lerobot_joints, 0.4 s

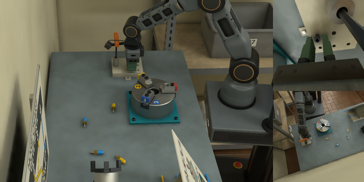R joints 11 25 103 0 51 -18, 503 -87 44, 0 0 -100, 13 -99 0, 20. Torso joints 442. Base. Camera 469 1470 1162, 0 -78 -63, -100 -4 5
{"j1.pos": 11.0, "j2.pos": 25.2, "j3.pos": 103.4, "j4.pos": -0.3, "j5.pos": 51.4, "j6.pos": -18.3, "grip.pos": 22, "t1.pos": 442.0, "forward.pos": 0.0, "left.pos": 0.0, "turn_left.pos": 0.0}

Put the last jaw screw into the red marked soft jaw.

{"j1.pos": 11.0, "j2.pos": 25.2, "j3.pos": 103.4, "j4.pos": -0.3, "j5.pos": 51.5, "j6.pos": -18.3, "grip.pos": 0, "t1.pos": 442.0, "forward.pos": 0.1, "left.pos": 0.0, "turn_left.pos": 0.0}
